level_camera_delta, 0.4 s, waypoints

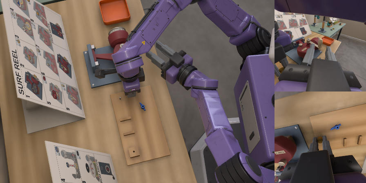R -54 1284 598, 0 100 0, 23 0 -97, 17. L 25 1199 700, -70 10 70, 71 7 70, 36. Base. Camera 1321, -2 91 42, 100 3 0

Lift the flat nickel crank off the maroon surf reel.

R500516499500500500483 L500500500 B500500500
